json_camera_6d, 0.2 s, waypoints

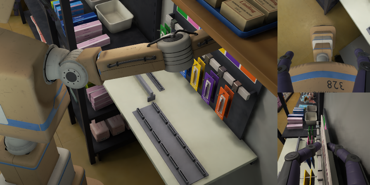R 268 -252 1207, -31 -30 90, 93 -28 23, 9, tips 0 -13 146, 0 12 146. L -377 -282 1198, -1 68 73, 98 16 -14, 126, tips 0 75 146, 0 -74 147. Base. Camera 1124, 1 -68 -73
{"right": {"position": [0.268, -0.252, 1.207], "rotation": [-0.182, -0.912, -0.367, 0.932, -0.279, 0.232], "gripper": 0.009, "thumb": [0.000, -0.013, 0.146], "index": [0.000, 0.012, 0.146]}, "left": {"position": [-0.377, -0.282, 1.198], "rotation": [0.213, -0.711, 0.670, 0.977, 0.163, -0.138], "gripper": 0.126, "thumb": [0.000, 0.075, 0.146], "index": [0.000, -0.074, 0.147]}, "base": [0.000, 0.000, 0.000]}

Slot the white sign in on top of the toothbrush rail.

{"right": {"position": [0.268, -0.255, 1.204], "rotation": [-0.177, -0.910, -0.375, 0.932, -0.278, 0.233], "gripper": 0.010, "thumb": [0.000, -0.013, 0.146], "index": [0.000, 0.014, 0.147]}, "left": {"position": [-0.377, -0.282, 1.198], "rotation": [0.213, -0.711, 0.670, 0.977, 0.163, -0.138], "gripper": 0.126, "thumb": [0.000, 0.075, 0.146], "index": [0.000, -0.074, 0.147]}, "base": [0.000, 0.000, 0.000]}
